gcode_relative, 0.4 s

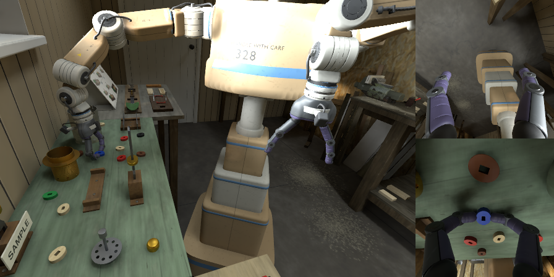R 328 -536 -3, -6 19 -98, -94 -33 -1, 21, tips 0 -21 128, 0 17 129. L 392 117 189, 0 0 -100, 0 -100 0, 126, tips 0 75 146, 0 -74 147. Base. Camera 875 -28 454, -86 -16 -48, -23 97 8

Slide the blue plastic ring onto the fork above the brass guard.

T1 G91 G1 X0.7 Y1.1 Z4.4 A-0.2 B0.2 C-0.7 S6.3
